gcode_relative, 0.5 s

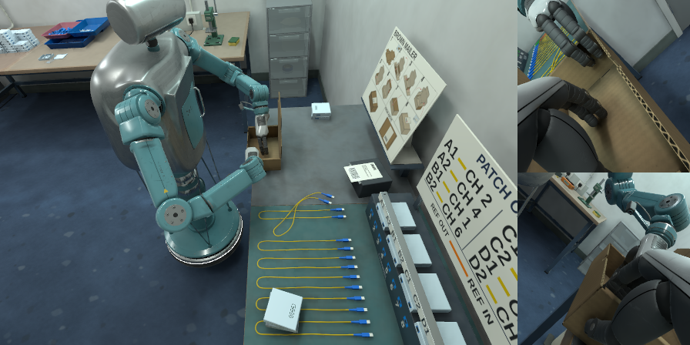R 359 -107 837, -1 37 -93, -2 93 37, 13, tips 16 35 123, 21 63 125, 3 64 125. L 399 33 817, 8 0 -100, -9 100 -1, 79, tips 15 0 124, 21 -94 125, 4 -94 125. Base. Camera 456 -878 1621, -7 68 -73, 100 2 -7

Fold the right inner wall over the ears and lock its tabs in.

T1 G91 G1 X0.8 Y-0.5 Z0.1 A3.9 B0.2 C0.0 S0.6
T1 M100 (thumb) 0.2 1.0 -0.4
T1 M100 (index) 0.0 -2.8 -0.5
T1 M100 (middle) 0.6 -2.6 0.2
T2 G91 G1 X0.0 Y0.0 Z0.0 A0.0 B0.0 C0.0 S78.1
